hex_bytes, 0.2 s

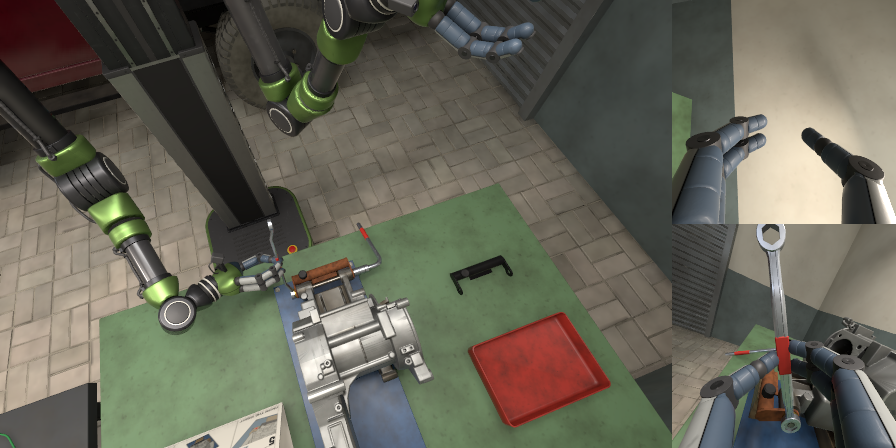R -175 722 249, 96 -3 27, 22 -48 -85, 8, tips 0 -13 144, 12 12 146, -12 12 146. L 176 210 332, 78 -2 -63, -16 -97 -17, 38, tips 0 28 145, 12 -27 146, -12 -27 146. Base. Camera 1682, -4 90 44, 100 5 0

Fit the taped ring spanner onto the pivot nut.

7FE7F97F37F584E815FFF800800800800800800800800800800800800800800800B30800800800800800800800800800800800800
